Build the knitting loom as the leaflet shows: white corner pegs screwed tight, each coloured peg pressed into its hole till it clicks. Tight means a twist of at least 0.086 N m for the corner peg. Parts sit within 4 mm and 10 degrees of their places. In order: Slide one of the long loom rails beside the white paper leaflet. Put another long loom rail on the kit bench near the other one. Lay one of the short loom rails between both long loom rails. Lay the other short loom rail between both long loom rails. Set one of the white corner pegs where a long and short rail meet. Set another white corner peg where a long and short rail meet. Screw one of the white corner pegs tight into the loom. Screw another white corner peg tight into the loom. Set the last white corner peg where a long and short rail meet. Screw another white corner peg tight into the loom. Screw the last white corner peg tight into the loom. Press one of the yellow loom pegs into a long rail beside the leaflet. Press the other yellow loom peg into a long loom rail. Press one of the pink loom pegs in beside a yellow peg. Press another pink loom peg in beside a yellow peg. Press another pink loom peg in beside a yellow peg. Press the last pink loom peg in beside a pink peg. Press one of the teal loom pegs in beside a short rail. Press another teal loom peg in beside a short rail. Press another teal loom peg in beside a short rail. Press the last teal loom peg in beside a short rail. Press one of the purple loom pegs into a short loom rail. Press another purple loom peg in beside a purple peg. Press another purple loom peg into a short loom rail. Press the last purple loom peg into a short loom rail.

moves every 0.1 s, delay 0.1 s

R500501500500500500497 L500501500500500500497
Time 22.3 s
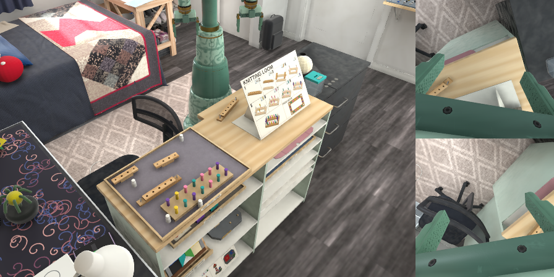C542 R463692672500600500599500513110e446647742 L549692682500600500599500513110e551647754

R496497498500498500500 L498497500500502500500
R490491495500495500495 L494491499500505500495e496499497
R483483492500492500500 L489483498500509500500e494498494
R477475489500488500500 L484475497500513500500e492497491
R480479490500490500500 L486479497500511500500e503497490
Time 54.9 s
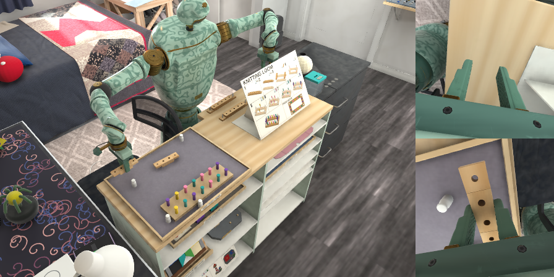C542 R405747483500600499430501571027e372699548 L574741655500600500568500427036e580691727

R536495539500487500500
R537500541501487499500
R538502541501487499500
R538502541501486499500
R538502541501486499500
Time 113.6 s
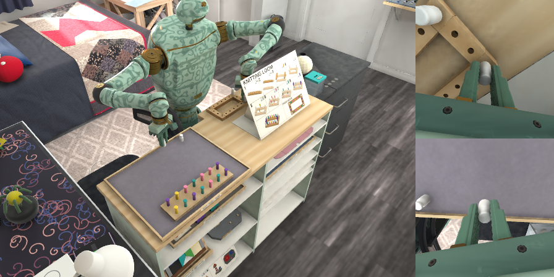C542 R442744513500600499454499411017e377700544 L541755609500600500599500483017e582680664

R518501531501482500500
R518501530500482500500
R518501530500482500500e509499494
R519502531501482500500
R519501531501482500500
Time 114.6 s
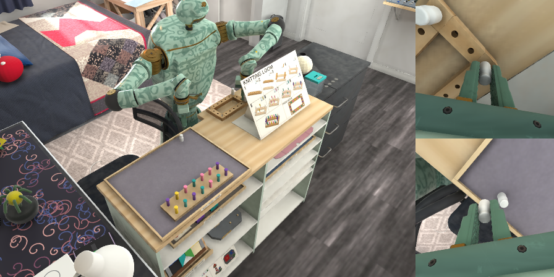C542 R463744546500600500521500402017e391704537 L541755609500600500599500483017e582680664

R518501531500482500500
R518502531500482500500
R518502530501482500500
R518501530501482500500
R518500530500482499500
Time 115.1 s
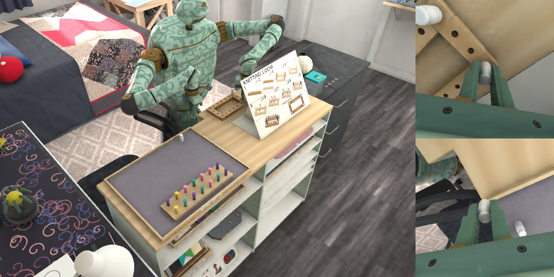C542 R473744563499600500554500416017e408706532 L541755609500600500599500483017e582680664

R518501530500482499500
R518501530501482500500
R518501531501483500500
R519501531500483500500
R518501530500482499500
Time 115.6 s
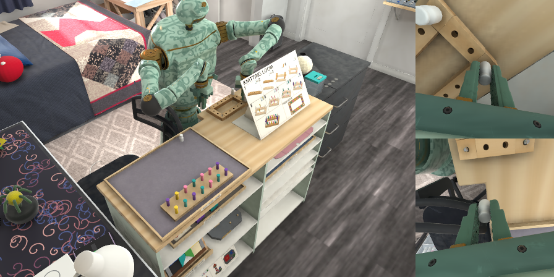C542 R484744579500600500579500439017e430707531 L541755609500600500599500483017e582680664

R517502529501482499500
R516507526501484500500
R513514522500487500500
R508517514500493499500
R503517506500497499500
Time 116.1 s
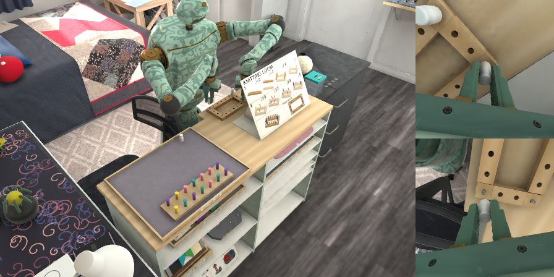C542 R492748593499600500593500464017e449711537 L541755609500600500599500483017e582680664

R500511501 L499501500
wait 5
R499501500
hold
hold
hold
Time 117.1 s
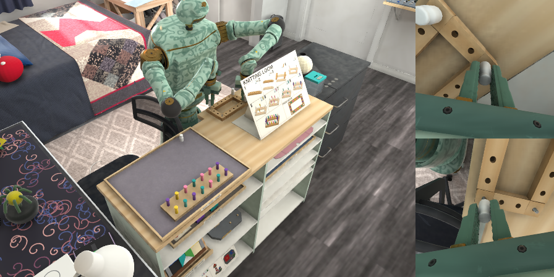C542 R493751594500600500594500466017e450715538 L541755609500600500599500483017e582680664

R498505501
R498508502500501500500
R499508501500507500500
R500507500500513500500
R500506500501515500500
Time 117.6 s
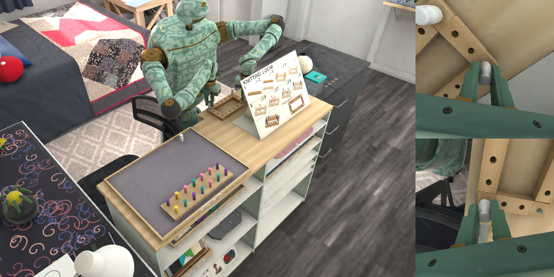C542 R492754594500600500591500459017e449717538 L541755609500600500599500483017e582680664

R499506500500515500500
R499507501500512500500
R500506501500508500500
R500506500501505500500
hold
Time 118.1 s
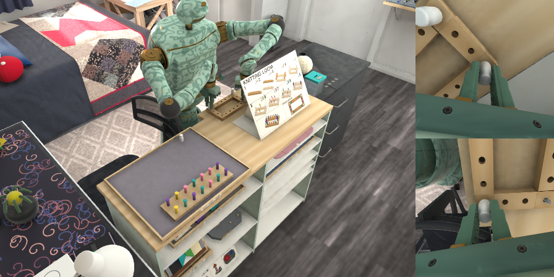C542 R492755594500600500580500440017e449716538 L541755609501600500599500483017e582680663

R500506501500500500500
hold
hold
R500506501501521500500e500497499 L500501500500522501500
R500505501501543500500e500488497 L500501500500544501500
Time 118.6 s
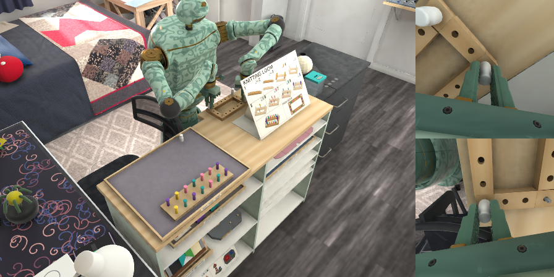C542 R492755594500600500571500429017e449715537 L541755609500600500595500470017e583681664

R500504501501551500500e500482496 L500501500500550501500
R500504501500552500500e501481497 L500501500500551500500
R500503501500551501500 L500502500499551500500
R500502501501551501500 L500502500500551500500
R500502501501552500500 L500501501500551500500
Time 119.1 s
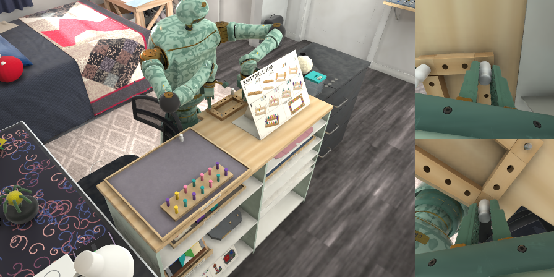C542 R492756594500600500481500402017e449705536 L541755609500600500529500404017e584690665

R500502501501552500500 L500502500500551501500
R500502501501551500500e501482500 L500502500500552500500
R500502501501551500500 L499502500500552500500
R500502500501551500500 L499502500500551500500
R500502501501551500500 L500502501500551500500
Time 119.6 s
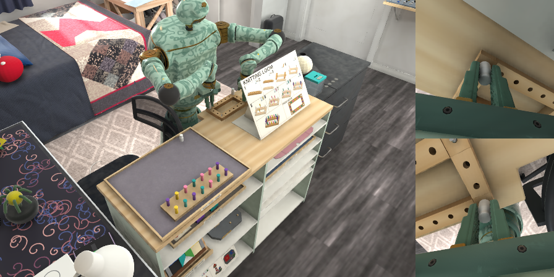C542 R492756594500600500407500463017e450695536 L541755609500600500436500423017e585699666

R500502501501551500500e501483503 L500502501500551500500
R500502500501551500500 L500502500501551500500
R500502500501551500500 L499502500501552500500
R500502500501551501500 L499502500500552500500
R500502500500552501500 L500502500500551500500
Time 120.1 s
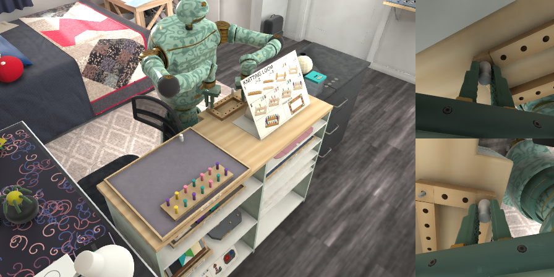C542 R492756594500600500412500548017e450687537 L541756609500600500400500502017e585705666

R500502501500552500500 L500502500500551500500
R500502501500551500500e501483504 L500502500500551500500
R500502500501547500500 L499502500500548500500
R500502500501529500500 L499502500500529500500
R500502500500510500510 L500502500500509500510
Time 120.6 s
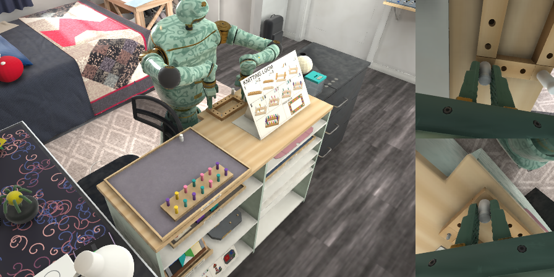C542 R492756594500600500485500599017e451678539 L541756609500600500441500581017e583713666

R500502500500500500507 L500501500500500500507
R499501501501494500500 L500501500500494500500
R499500501500477500500 L500500501500477500500
R499501500500459500500 L500501501500460500500e503487500
R500501500500452499500 L500501500500452500500
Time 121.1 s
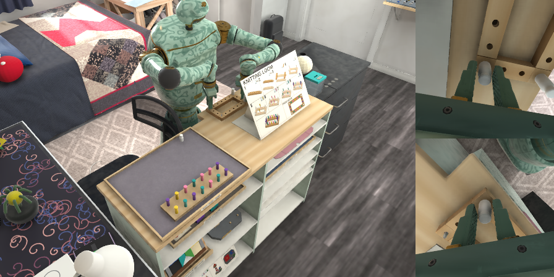C542 R492756594500600500465500594024e451679539 L541756609500600500425500567024e584712666

R500501500500451499500 L499501500500450500500
R500501500499451500500 L499500501500450500500
R500501501499451500500e499517496 L500501501500451500500
R500501501500450499500 L500501500500451500500
R499502500500450499500 L500501500500451500500
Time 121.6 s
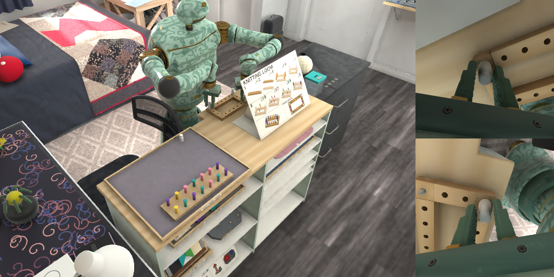C542 R492756594500600500404500526024e450688537 L541756609500600500402500478024e585704666

R499502500499451500500 L499501501500451499500
R500501500499451500500 L500501501500451499500
R500501500500451499500 L500501500500451500500
R499501500500451499500 L500501500500450500500
R499501500499451500500 L499500500500450500500
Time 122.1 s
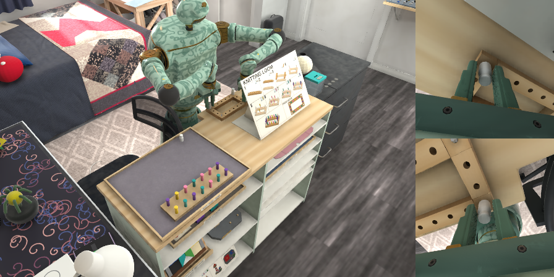C542 R492756594500600500429500430024e449699535 L541756609500600500470500404024e585694665

R500501501499451500500e500516500 L499500501500451500500
R500502501500451499500 L500501501500451500500
R500502500500451499500 L500501500500451500500
R499502500499450500500 L500501500500451500500
R499501500499450500500 L500501501500450500500e497486499
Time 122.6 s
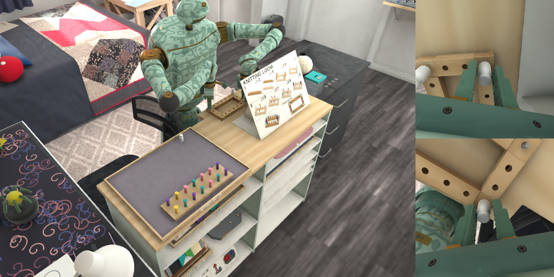C542 R492756594500600500516500401024e449708536 L541756609500600500560500420024e584686665

R500501501500451500500 L499501501500450500500
R500501500500451500500e500518504 L499501500500451500500
R499501500500451500500 L500501500500451500500
R500502500500451499500 L500500501500451500500
R500502500500451499500 L500500501500451500500
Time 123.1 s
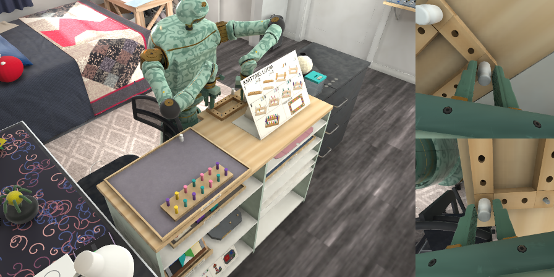C542 R492756594500600500590500456024e448719538 L541756609500600500600500503024e582678663

R499501500499454500500 L499501500500454500500
R499501501499472500500 L500501500500472500500
R500501501500491500483 L500501501500491500484
R500502501500500500500 L500501501500500500500
R500502500500506500500 L499501500500506500500
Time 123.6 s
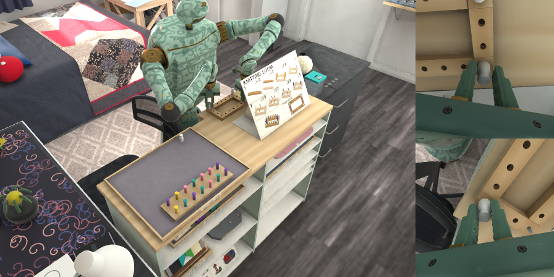C542 R492756594500600500600500499017e449723540 L541756609500600500589500546017e580674663

R500502500500525500500e501491497 L499501500500525500500
R500502500500545500500 L500501500500544500500
R500502500500553500500 L500501500500552501500
R500502500500554500500e501478494 L500501500500554501500
R500502500500554500500 L500501500500554500500
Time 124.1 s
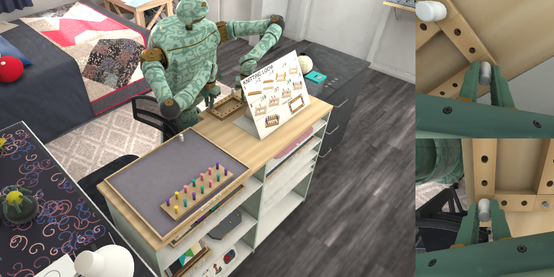C542 R492756594500600500571500429017e449715537 L541756609500600500595500470017e583681664

R500502500500555500500 L500501500500554500500
R500502500500555500500e501479497 L500502500500554500500
R500502500501554500500 L500502500500554500500
R500502500501554500500 L499501501500554500500
R500502500500554501500 L499501501500554500500
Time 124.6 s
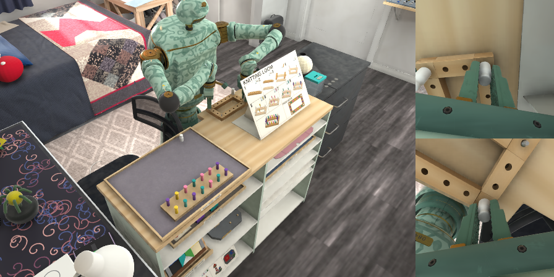C542 R492756594500600500484500401017e449707536 L541756609500600500532500405017e584689665

R500502500500553501500 L500502500500554500500
R500502500500554500500e500482499 L500502500500554500500
R500502500500554500500 L500501500500554500500
R500502500500554500500 L499501500500554500500
R500502500501554500500 L500501500500554500500
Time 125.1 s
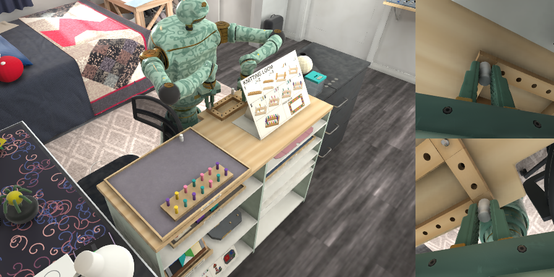C542 R492756594500600500404499474017e450694536 L541756609500600500427500431017e585699666

R500502500501554500500 L500501500500554500500
R500502500500554500500 L499502500500554500500
R500502500500553500500e500483502 L499502500500554500500
R499502500501553500500 L499501500500554500500
R499502500501554500500 L500501500500554500500
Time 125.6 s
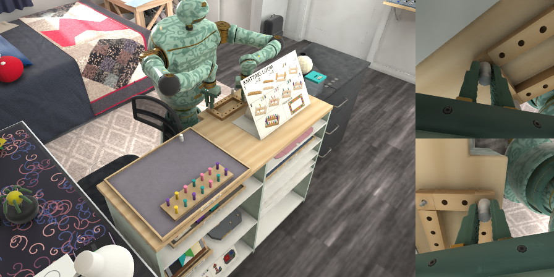C542 R492756594500600500421500561017e451686537 L541756609500600500402500518017e585706666

R499502500500554500500 L500501500500553500500
R499502501500550500500 L499501500500550500500e496515498
R499502501501531500500 L499501500500531500500
L500502500500510499500
hold
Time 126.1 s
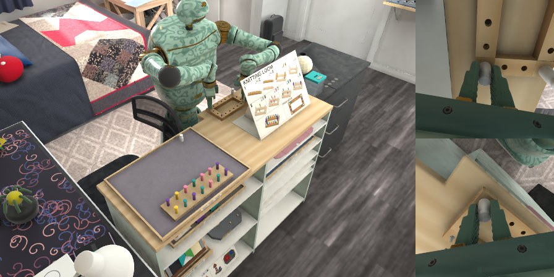C542 R492756594500600500489500599017e452677539 L541756609500600500443500582017e583715666

R499502501500500500500 L500501500500500500500
hold
hold
R499501501501498500510 L499501501500499500510
R500501501501493500507 L499501501500494500507
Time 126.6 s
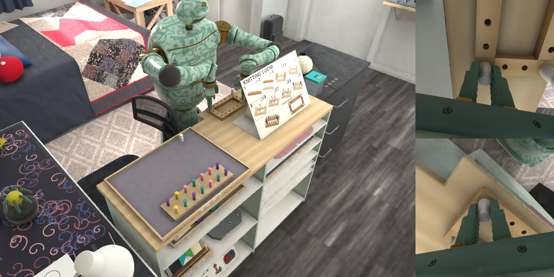C542 R492756594500600500489500599018e452677540 L541756609500600500444500583017e583715666

R500501500500475500500 L500501500500475500500
R500501500499456500500 L500500500500456499500
R500501500500448499500e497518495 L500500501500448499500
R499501500500446499500 L500501501500446500500
R499501500499446500500 L500501500500446500500
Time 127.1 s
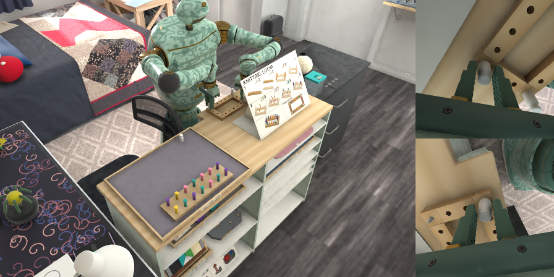C542 R492756594500600501422500563024e450685537 L541756609500600500402500519024e585707666

R500501500499446500500 L500500500500446500500
R500501501500446499500 L499501501500446500500
R499501500500446499500e497518498 L499501500500446500500
R499502500499446500500 L499501500500446500500
R500502500499447499500 L500501501500446500500
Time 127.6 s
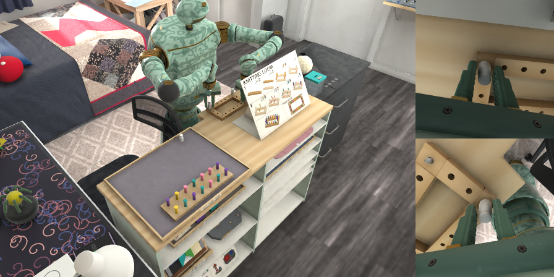C542 R492756594500600500403500474024e450693536 L541756609500600500427500432024e585699666

R500501501500447499500 L500501501500446500500
R500501500500446500500e499517500 L500501500500446499500
R500501500499446500500 L499501500500447499500
R499502500499446499500 L500500500500447500500
R499502501500446499500 L500500501500446500500
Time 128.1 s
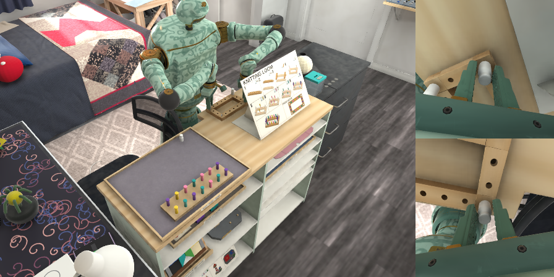C542 R492756594500600500473500404024e449703536 L541756609500600500521500402024e584690665

R500501501500446500500e500518502 L500501501500446500500e498485499
R500501500499446500500 L500501500500446500500
R499501500499447500500 L500501500500446500500
R499501500500447500500 L499500501500446500500
R499502500500446500500e500519504 L499500501500446500500
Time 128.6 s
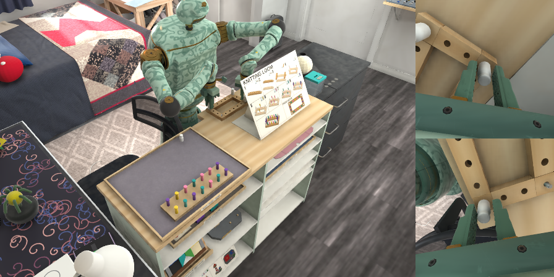C542 R492756594500600500576500435024e449715538 L541756609500600500598500479024e582680664

R500502500500446499500 L500501501500446500500
R500501500500450499500 L500501500500450500500
R500501501500469500500 L500501500500469500500
R500501501500490500483 L500501501500490500483
R500502500499500500500 L500501501500500500500
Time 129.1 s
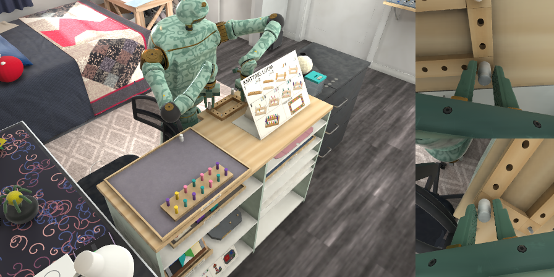C542 R492756594500600501600500499024e449723540 L541756609500600500589500546021e580674663

R499501500499506500500 L499501500500506500500
R499501500500525501500 L499501500500525500500
R500502500500545501500e501483495 L499501500500545500500
R500502500500553500500 L500501500500553501500
R500502501500554500500 L500501500500554501500
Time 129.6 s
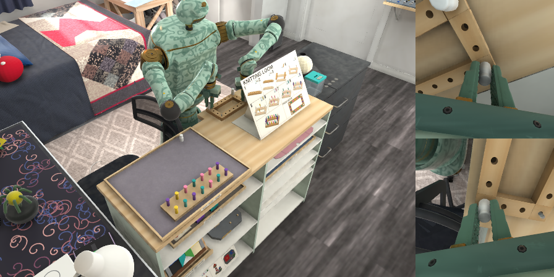C542 R492756594500600500583500445017e449717538 L541756609500600500599500490017e582680664

R500502500500554500500 L500501500500554500500
R500502500501554500500e500479496 L500501500500554500500
R500502500501554500500 L500501501500554500500
R500502500500554500500 L500501500500554500500
R500502500500554501500e502480498 L499502500500554500500
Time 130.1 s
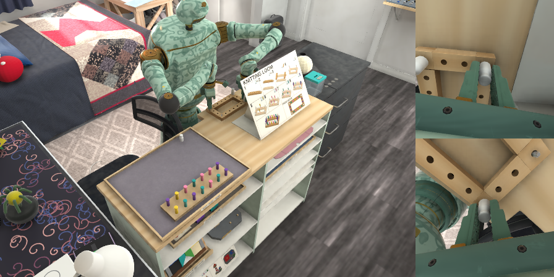C542 R492756594500600500505500400017e449708536 L541756609500600500551500414017e584687665

R500502500500553500500 L499502500500553500500
R500502500500553500500 L500501500500553500500
R500502500501554500500 L500501500500554500500
R500502500501554500500 L500501500500554500500
R500502500500554500500e501482501 L499501500500554500500
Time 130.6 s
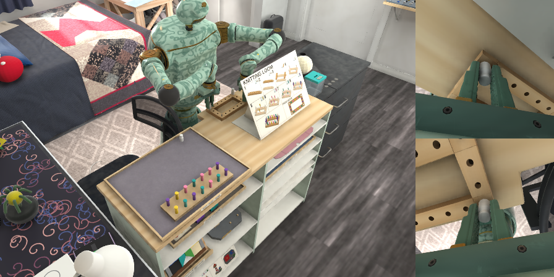C542 R492756594500600500416500445017e449698536 L541756609500600500452500412017e585696665

R500502500500554500500 L500502500500554500500
R500502500501554500500 L500502500500554500500
R500502500501554500500 L500501501500554500500
R500502500501553500500 L499501500500554500500
R500502501500553500500 L499501500500554500500
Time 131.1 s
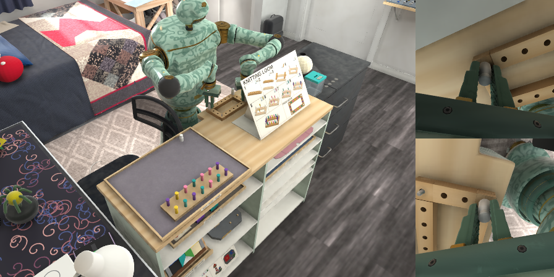C542 R492756594500600500410500544017e450688537 L541756609500600500400500497017e585705666

R499502501500554500500 L499501500500554500500
R499502501501554500500e500484504 L500502500500554500500
R499502501501550500500 L500501500500550500500
R499502501501531500500 L499501500500531500500
R499502501501510500510 L499501501500510500510
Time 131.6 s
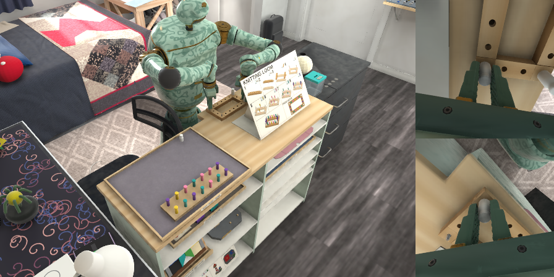C542 R492756594500600500485500599017e451678539 L541756609500600500441500580017e584713666

R499501501500500500507 L500501501500500500507
R500500501500494500500 L500500500500494499500
R500500501500475500500 L500501500500475499500e501491499
R499501500500456500500 L500501500500456500500
R500501500500448500500 L500501500500448500500
